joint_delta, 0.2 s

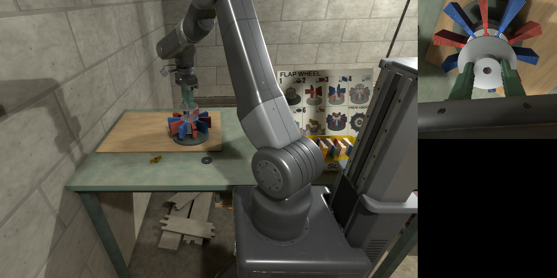R joints 53 40 73 0 67 -89, 342 -483 175, 0 0 -100, 59 -81 0, 35. Torso joints 466. Base. Camera 214 399 558, 4 -84 -54, -100 -3 -3

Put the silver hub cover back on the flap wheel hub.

R500504502499492500487 B500500500
